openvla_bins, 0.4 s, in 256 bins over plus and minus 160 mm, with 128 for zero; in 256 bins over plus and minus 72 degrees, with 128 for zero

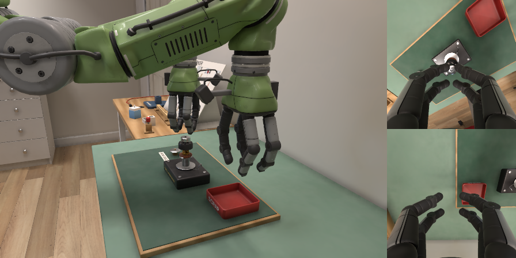R 89 54 478, 0 95 31, -37 -29 88, 31, tips 18 -24 147, 18 23 147, -18 23 147, -18 -23 147. L -22 -5 693, 0 95 32, -26 31 -91, 8, tips 18 13 145, 18 -11 145, -18 -11 145, -18 11 145. Base. Camera 369, 0 -95 -32

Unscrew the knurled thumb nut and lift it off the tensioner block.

128 128 128 128 128 128 63 128 128 128 128 128 128 128 128 128 128 128 128 129 145 134 128 128 128 27 128 128 128 128 128 128 128 127 128 128 129 128 128 128 128
